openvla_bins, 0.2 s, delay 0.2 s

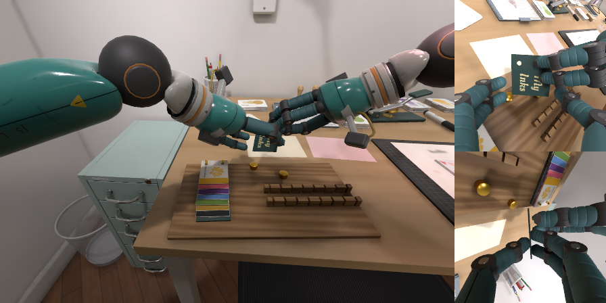R 99 -45 372, -74 30 61, -68 -26 -69, 0, tips 0 -8 146, 12 7 147, -12 7 146. L 60 -21 369, 68 28 68, 70 4 -71, 65, tips 0 42 146, 12 -40 147, -12 -40 147. Base. Head -1 35. Camera 286, 0 -82 -57

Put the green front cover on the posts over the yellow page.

128 128 128 128 128 128 0 128 128 128 128 128 128 128 128 128 129 129 130 128 128 128 115 128 124 128 128 132 128 128 131 128 128 128 128 128 128
